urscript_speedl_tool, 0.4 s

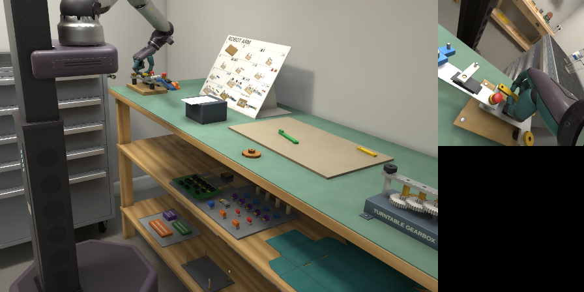R -334 375 1845, -6 100 1, -82 -4 -57, 3, tips 18 34 106, 18 58 107, 6 45 62, -10 43 56, -22 42 51. Base. Camera 1301, 1 36 93, 100 -4 0

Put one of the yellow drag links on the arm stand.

speedl(in_tool([-0.001, 0.000, 0.007, 0.00, 0.00, 0.00]), a=5)
rq_move(255)
set_thumb([-0.002, 0.000, 0.000])
set_index([0.000, 0.000, 0.000])
set_middle([0.000, 0.000, 0.000])
set_ring([0.000, 0.000, 0.000])
set_little([0.000, 0.000, 0.000])
set_base([0.000, 0.000, 0.000])
